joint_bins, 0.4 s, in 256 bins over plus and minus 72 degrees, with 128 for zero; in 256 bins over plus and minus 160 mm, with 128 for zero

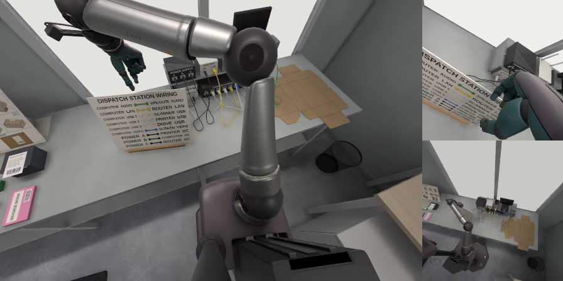R joints -11 39 67 63 124 -91 -115, 467 366 385, -28 -4 -96, 96 -2 -27, 21, tips 15 22 125, 15 73 125, 7 43 74, -10 40 66, -22 39 60. Torso joints 682. Base. Head -6 61. Camera 8 148 750, 48 -6 -87, -11 -99 0

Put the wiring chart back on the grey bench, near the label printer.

160 96 144 157 145 139 141 57 128 128 128 128 128 128 128 128 128 128 128 128 128 128 128 128 128 128 128 128 128
